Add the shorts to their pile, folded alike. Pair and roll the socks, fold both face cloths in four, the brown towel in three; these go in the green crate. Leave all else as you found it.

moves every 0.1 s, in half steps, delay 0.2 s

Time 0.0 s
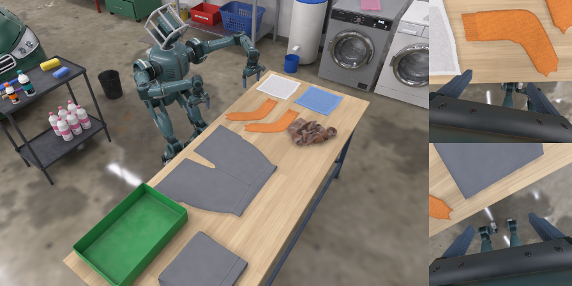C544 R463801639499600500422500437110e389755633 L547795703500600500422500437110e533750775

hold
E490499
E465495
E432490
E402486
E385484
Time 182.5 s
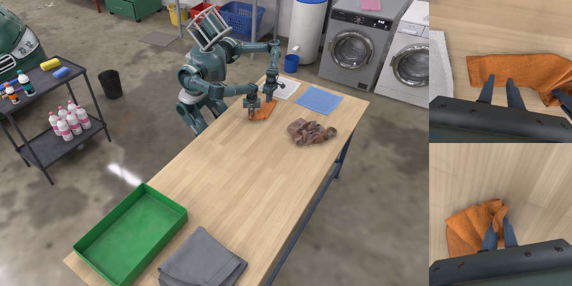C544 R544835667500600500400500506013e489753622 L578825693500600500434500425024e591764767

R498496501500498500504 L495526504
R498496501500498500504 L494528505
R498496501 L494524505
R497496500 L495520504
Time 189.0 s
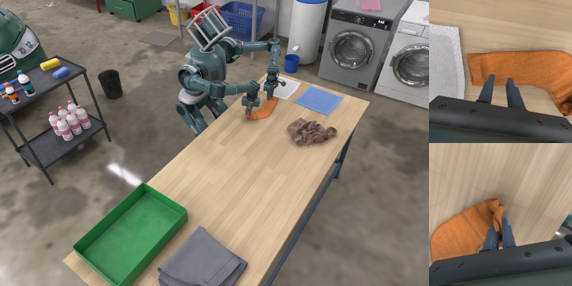C544 R539832668482598500402482501008e491751624 L580825701500600500434500425024e591766775

R508494501498492531500 L516462518
R508496501500492530500 L519460523500496500500
R508498501500492530500 L524460527
R508498501497492530500 L526462528500496500505e495480531
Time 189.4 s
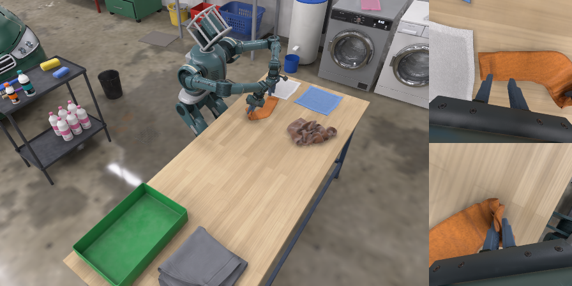C544 R540831668461592497408461495008e500754631 L583817705500600500436500423031e591763779

R508500501496492528500 L527460530
R510502503496492528500 L528460534500496500500
R510502503496492525500 L529462533
R507502502498492524500 L529464533500498500504
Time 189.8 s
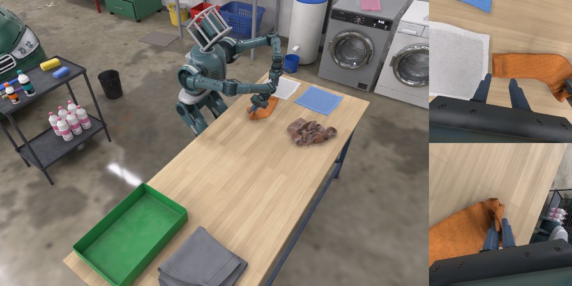C544 R542830668442581493419442491008e509759640 L589809711500600500438500422036e590759786

R507502502497494522500 L526466533501498502500
R507502502497494520500 L524468529500498500500
R504502502498496511500 L517482517502498499500
L506494505
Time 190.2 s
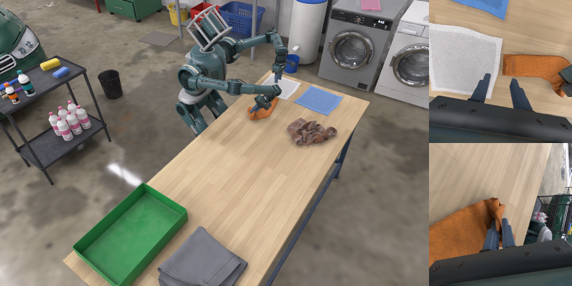C544 R544831669429569488432428489008e516766650 L595801719499600500440499420040e589757792

hold
hold
R503498500500500500510
R506498501500500500506
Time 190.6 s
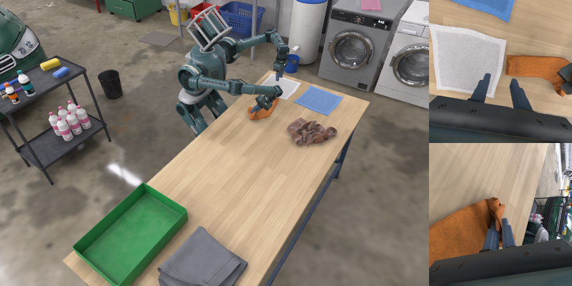C544 R544831669427567487434426488008e517768653 L596799720500600500440500420040e588756794

R507496502500500497500e506492508
R510496503e503488510
R514496502501500494500e504492509
R520496503501500492504
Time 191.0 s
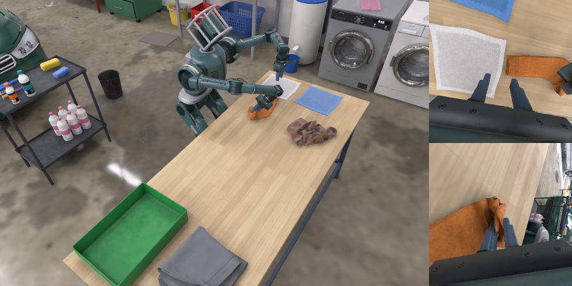C544 R546830669428568487433427488014e518767654 L596799720500600500440500420040e588756794

R525494504502500489500
R526494506502498489504
R521490505504498482500
R514486505506496474504
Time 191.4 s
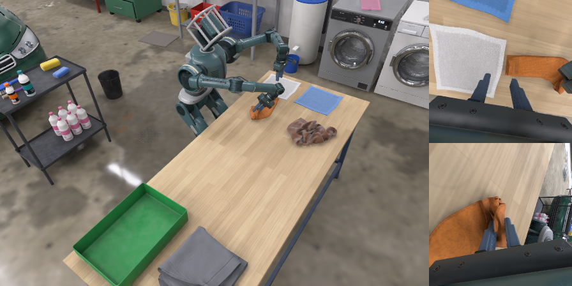C544 R550829670432572488429431487020e518766656 L596799720500600500440500420040e588756794

R508480504506496468500
R506476505507496465500
R505476504508494464500
R502480503508494464504
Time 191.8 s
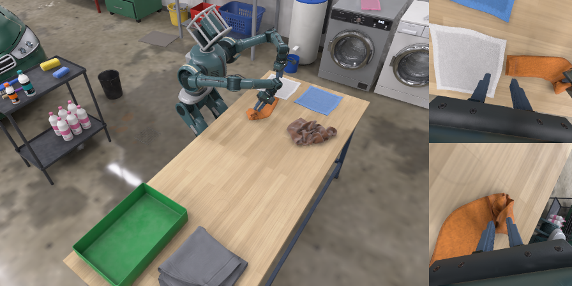C544 R553826671448585489417447482024e515759651 L596799720500600500440500420040e588756794

R496486501508494467500
R486488498509492469500
R478492497509492469500
R472492496509494469504
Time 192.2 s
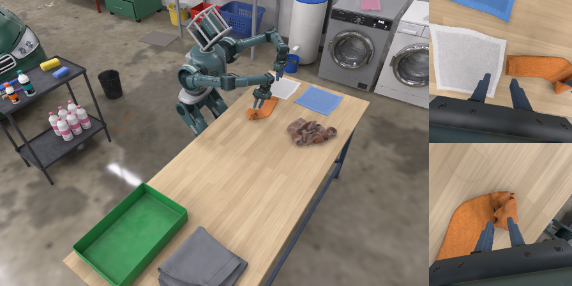C544 R552822671475597493407474474028e504748637 L596799720500600500440500420040e588756794

R466496495509494471500
R468498494508494474500
R480498497505496484500
R492498499
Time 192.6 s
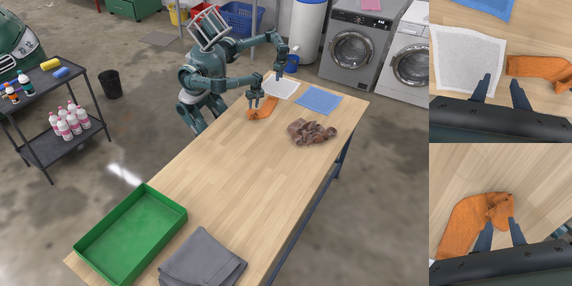C544 R546821670496600498405495470032e493746628 L596799720500600500440500420040e588756794

hold
hold
R494496495500496503500 L496502495500502500500
R487492489500494503500 L493504490500504500500
